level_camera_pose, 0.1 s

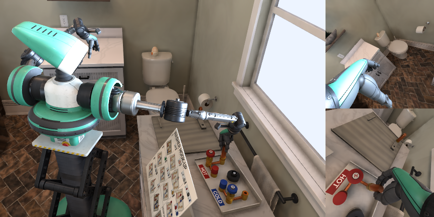R 377 961 1059, 8 95 -30, -21 31 93, 21, tips 15 29 125, 24 65 125, 6 65 125, -10 41 63, -21 39 57. L -394 647 1534, 0 100 0, -22 0 -97, 96, tips 15 12 123, 21 -106 124, 4 -106 125, -13 -107 122, -28 -104 102. Base. Camera 1884, 3 56 83, 100 -4 0
R594740515508595470479531593021t500500500i500500500m500500500r500500500l500500500 L402662634500600500478500403096t500500500i500500500m500500500r500500500l500500500 B500500500

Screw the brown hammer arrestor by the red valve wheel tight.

R594740515508595470478531592006t501516495i499494498m500492497r500500497l501501498
